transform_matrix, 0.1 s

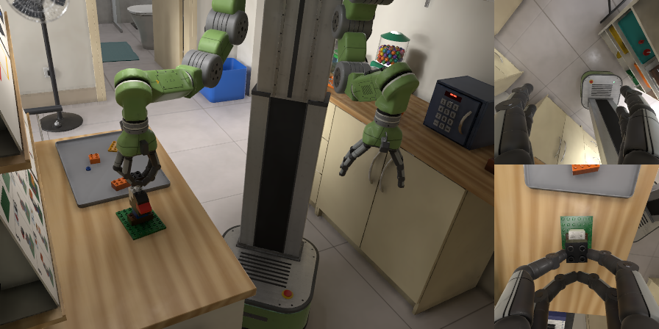R 523 -286 151, -1 -1 -100, -78 63 0, 25, tips 18 -20 145, 18 21 146, -18 5 141, -18 -5 141. L 354 293 204, 0 0 -100, 0 -100 0, 126, tips 18 74 147, 18 -74 147, -18 -74 147, -18 74 147. Base. Camera 1341 170 781, -83 -18 -53, -25 96 7
right matrix: -0.630 -0.776 -0.013 0.523 -0.776 0.630 -0.010 -0.286 0.016 0.004 -1.000 0.151; gripper: 0.025; thumb: 0.018 -0.020 0.145; index: 0.018 0.021 0.146; middle: -0.018 0.005 0.141; ring: -0.018 -0.005 0.141
left matrix: 1.000 -0.001 -0.001 0.354 -0.001 -1.000 0.001 0.293 -0.001 -0.001 -1.000 0.204; gripper: 0.126; thumb: 0.018 0.074 0.147; index: 0.018 -0.074 0.147; middle: -0.018 -0.074 0.147; ring: -0.018 0.074 0.147
base: 0.000 0.000 0.000

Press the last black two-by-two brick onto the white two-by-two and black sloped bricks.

right matrix: -0.647 -0.763 -0.007 0.527 -0.763 0.647 -0.001 -0.279 0.005 0.004 -1.000 0.146; gripper: 0.010; thumb: 0.018 0.007 0.133; index: 0.018 -0.017 0.126; middle: -0.018 -0.016 0.128; ring: -0.018 0.016 0.128
left matrix: 1.000 -0.001 -0.001 0.354 -0.001 -1.000 0.000 0.292 -0.001 0.000 -1.000 0.204
